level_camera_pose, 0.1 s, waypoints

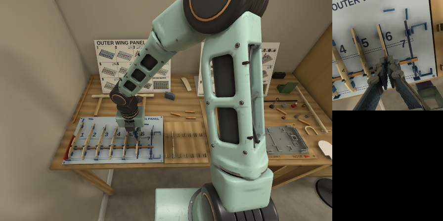R -130 619 341, 0 100 0, 100 0 1, 3. Base. Head -1 52. Camera 1536, 0 78 62, 100 0 0
R467655335500600500600500501003 B500500500 E500500

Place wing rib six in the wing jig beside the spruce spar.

R468657335500600500600500501000 B500501500 E503500
